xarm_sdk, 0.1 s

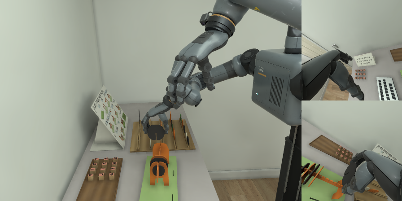R 581 -88 219, 1 -2 -100, 95 -31 1, 72, tips 17 1 124, 28 90 124, 6 88 124, -16 84 121. L 539 333 533, 0 0 -100, -91 -42 0, 96, tips 17 13 122, 29 -106 123, 6 -107 125, -18 -107 121. Base. Camera 686 844 701, -9 -94 -34, -99 11 -4
right.set_servo_cartesian([580.6, -88.3, 219.2, 179.2, 0.7, 72.0])
right.set_gripper_position(634)
right.move_thumb(16.7, 1.3, 123.7)
right.move_index(27.6, 90.4, 124.2)
right.move_middle(5.6, 88.5, 124.3)
right.move_ring(-15.9, 84.0, 121.0)
left.set_servo_cartesian([539.3, 332.8, 532.9, 179.9, 0.0, -65.1])
left.set_gripper_position(850)
left.move_thumb(16.9, 12.6, 122.0)
left.move_index(29.1, -106.0, 123.5)
left.move_middle(5.6, -106.9, 124.6)
left.move_ring(-18.0, -107.0, 121.0)
base.move(0.0, 0.0, 0.0)

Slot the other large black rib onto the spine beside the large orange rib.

right.set_servo_cartesian([578.4, -41.6, 207.0, 179.2, 0.2, 72.0])
right.set_gripper_position(605)
right.move_thumb(16.9, 3.7, 123.9)
right.move_index(27.6, 88.0, 124.3)
right.move_middle(5.6, 88.8, 124.2)
right.move_ring(-16.1, 84.3, 120.9)
left.set_servo_cartesian([539.2, 332.7, 532.9, 179.9, 0.0, -65.1])
